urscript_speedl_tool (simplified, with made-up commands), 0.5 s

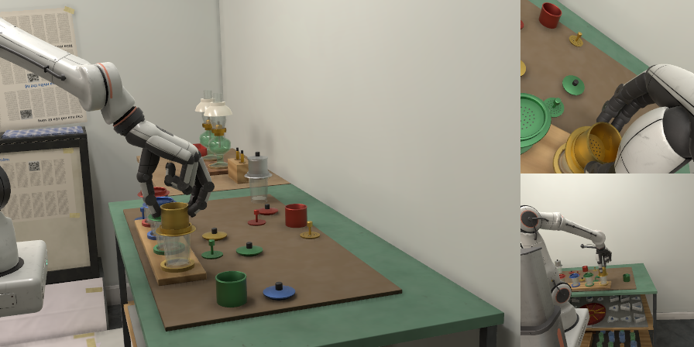R -189 335 1267, -1 100 2, 97 1 23, 51, tips 22 29 176, 34 101 178, 9 101 178, -15 61 79, -31 59 72. Base. Camera 1270, -1 21 98, 100 3 0

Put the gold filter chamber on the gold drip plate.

speedl(in_tool([-0.001, 0.000, -0.012, 0.00, 0.00, 0.04]), a=5)
rq_move(153)
set_thumb([-0.002, -0.024, 0.003])
set_index([0.000, 0.011, 0.001])
set_middle([0.000, 0.012, 0.003])
set_ring([0.000, 0.000, 0.000])
set_little([0.000, 0.000, 0.000])
set_base([0.000, 0.000, 0.000])
